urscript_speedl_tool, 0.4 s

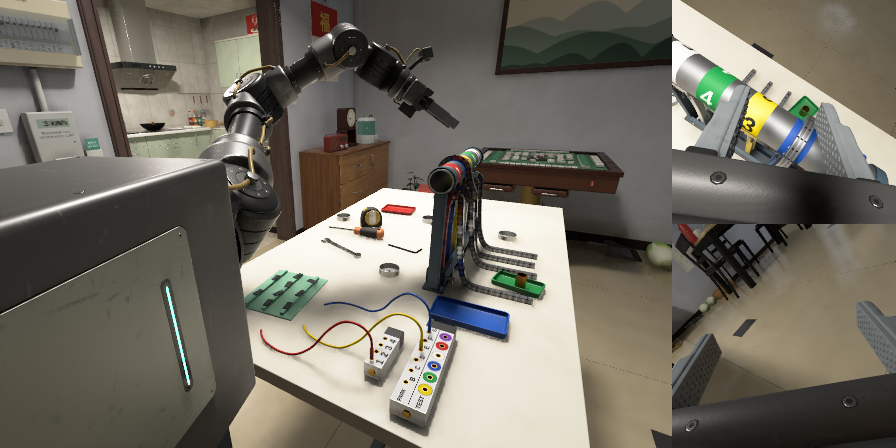R 154 702 -227, 96 7 27, 23 38 -90, 110. L 257 47 782, 80 58 -12, -14 -2 -99, 54. Base. Camera 1166, -1 35 94, 100 2 0

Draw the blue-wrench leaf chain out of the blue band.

speedl(in_tool([0.000, 0.000, 0.000, 0.00, 0.00, 0.00]), a=5) # right
rq_move(0) # right
speedl(in_tool([-0.228, -0.024, -0.015, -0.35, 0.04, 0.28]), a=5) # left
rq_move(130) # left
set_base([0.000, 0.000, 0.000])
